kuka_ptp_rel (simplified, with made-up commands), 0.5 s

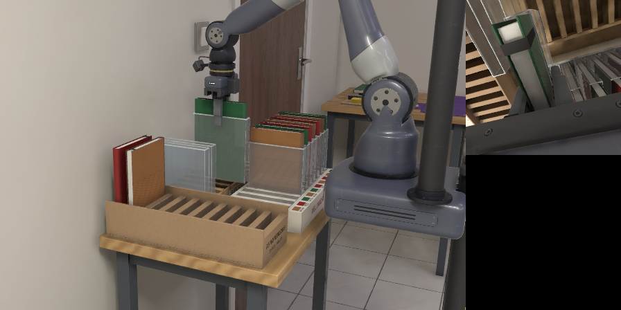R joints 0 31 91 0 58 0, 491 -1 232, 1 0 -100, 0 -100 0, 23. Torso joints 541. Base. Camera -142 1338 564, 39 -88 -28, -91 -41 2

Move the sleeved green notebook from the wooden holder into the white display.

PTP_REL {A1 0.71, A2 -15.36, A3 22.80, A4 0.01, A5 -7.43, A6 -0.73}
GRIP(20.9)
